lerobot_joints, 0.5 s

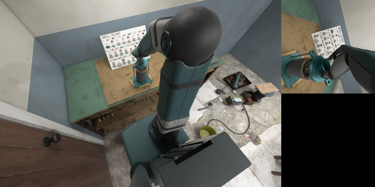R joints 10 6 128 2 -36, 540 -96 261, 13 -39 -91, 95 31 0, 25, tips 15 18 125, 15 72 125, 6 45 63. Torso joints 692. Base. Head -24 60. Camera 2 145 797, 46 -21 -86, -41 -91 0
{"j1.pos": 10.3, "j2.pos": 6.3, "j3.pos": 127.9, "j4.pos": 2.5, "j5.pos": -36.4, "grip.pos": 26, "thumb_x.pos": 15.4, "thumb_y.pos": 18.4, "thumb_z.pos": 124.5, "index_x.pos": 14.7, "index_y.pos": 72.2, "index_z.pos": 125.5, "middle_x.pos": 6.2, "middle_y.pos": 44.7, "middle_z.pos": 62.9, "t1.pos": 692.0, "forward.pos": 0.0, "left.pos": 0.0, "turn_left.pos": 0.0, "pan.pos": -24.4, "tilt.pos": 59.7}

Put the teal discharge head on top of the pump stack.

{"j1.pos": 10.2, "j2.pos": 6.5, "j3.pos": 128.1, "j4.pos": 2.1, "j5.pos": -36.3, "grip.pos": 10, "thumb_x.pos": 14.8, "thumb_y.pos": 35.5, "thumb_z.pos": 121.4, "index_x.pos": 16.8, "index_y.pos": 55.6, "index_z.pos": 121.6, "middle_x.pos": 6.2, "middle_y.pos": 44.8, "middle_z.pos": 63.0, "t1.pos": 692.2, "forward.pos": 0.1, "left.pos": 0.0, "turn_left.pos": 0.0, "pan.pos": -24.4, "tilt.pos": 59.6}
